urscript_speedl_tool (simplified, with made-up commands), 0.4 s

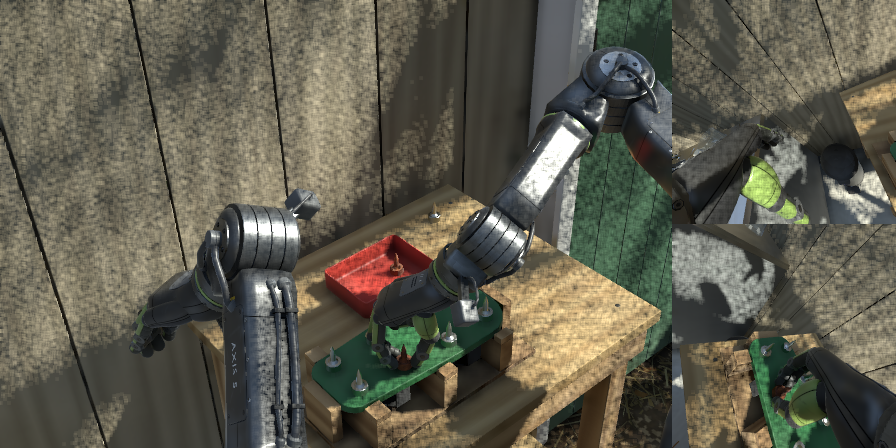R 39 830 838, 1 100 1, -97 0 23, 13, tips 16 33 124, 24 61 124, 6 60 124, -10 42 56, -22 41 51. L -182 660 688, 0 100 0, 85 0 -53, 96, tips 15 12 123, 21 -106 124, 4 -106 125, -13 -107 122, -28 -104 102. Base. Camera 918, -4 59 81, 100 6 0

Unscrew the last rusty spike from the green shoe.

right: speedl(in_tool([-0.001, 0.005, -0.001, 0.01, 0.04, 0.32]), a=5)
right: rq_move(230)
right: set_thumb([-0.005, -0.056, 0.019])
right: set_index([0.006, 0.026, 0.007])
right: set_middle([0.000, 0.022, 0.008])
right: set_ring([0.000, -0.003, 0.000])
right: set_little([0.000, 0.000, 0.000])
left: speedl(in_tool([0.000, 0.000, 0.000, 0.00, 0.00, 0.00]), a=5)
left: rq_move(0)
left: set_thumb([0.000, 0.000, 0.000])
left: set_index([0.000, 0.000, 0.000])
left: set_middle([0.000, 0.000, 0.000])
left: set_ring([0.000, 0.000, 0.000])
left: set_little([0.000, 0.000, 0.000])
set_base([0.000, 0.000, 0.000])
